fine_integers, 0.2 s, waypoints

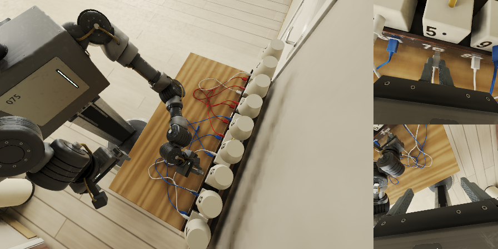R 456 -31 1210, 0 0 -100, 0 -100 0, 110. L 636 172 887, 59 17 -79, 27 -96 0, 16. Camera 668 110 1728, -26 23 -94, 74 67 -4
45576,-3136,120997,-31415,-4,0,11000,63590,17223,88673,-28637,-3874,-9821,1579

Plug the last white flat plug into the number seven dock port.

45589,-3165,120989,-31417,-20,3,11000,64607,17588,88673,-28635,-4031,-9789,0
